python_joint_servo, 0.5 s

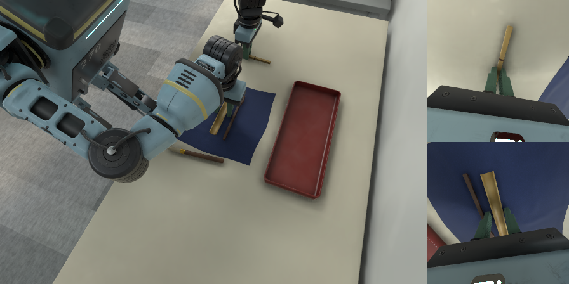R joints 111 14 -78 93 79 -99 -13, 503 -16 819, 0 1 -100, -100 0 0, 29. L joints 130 50 -103 112 -90 81 60, 488 234 812, 1 0 -100, -4 -100 0, 8. Torso joints 314. Base. Camera 672 -433 1440, -22 43 -87, 92 39 -4
right.servo_j([1.939, 0.251, -1.367, 1.621, 1.375, -1.723, -0.234])
right.gripper.move(0.029)
left.servo_j([2.264, 0.870, -1.798, 1.959, -1.567, 1.407, 1.039])
left.gripper.move(0.008)
torso.move(0.314)
base.move(0.000, 0.000, 0.000)

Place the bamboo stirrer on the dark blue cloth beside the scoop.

right.servo_j([2.003, 0.384, -1.327, 1.734, 1.467, -1.768, -0.673])
right.gripper.move(0.032)
left.servo_j([2.310, 0.763, -1.740, 1.922, -1.485, 1.479, 0.874])
left.gripper.move(0.000)
torso.move(0.316)
